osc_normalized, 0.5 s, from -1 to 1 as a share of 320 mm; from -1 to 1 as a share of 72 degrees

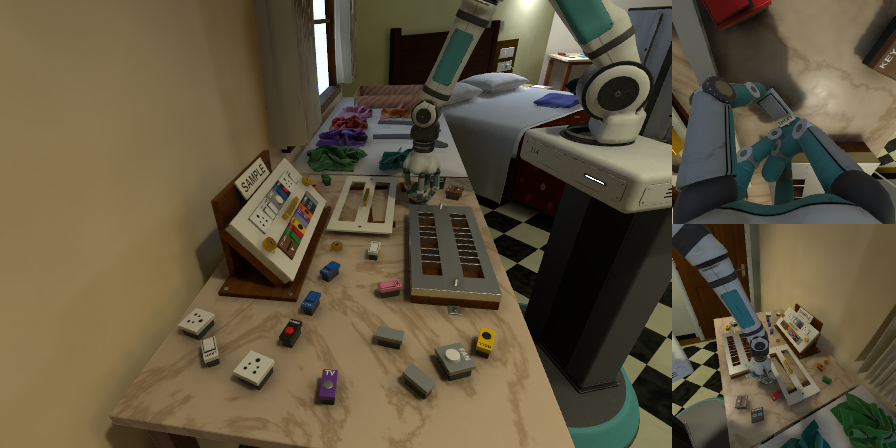R 386 -219 813, 0 0 -100, -27 96 0, 36, tips 0 -47 147, -20 7 91, 9 13 147, -9 13 147, 14 4 118. Base. Camera 779 683 1294, -13 -85 -51, -98 17 -5

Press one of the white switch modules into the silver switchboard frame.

[0.000, 0.002, 0.025, 0.000, 0.000, 0.000, 0.74, 0.000, 0.004, -0.001, 0.000, 0.000, 0.000, 0.001, -0.008, -0.002, -0.003, -0.007, -0.003, 0.000, 0.000, 0.000, 0.000, 0.000, 0.000]
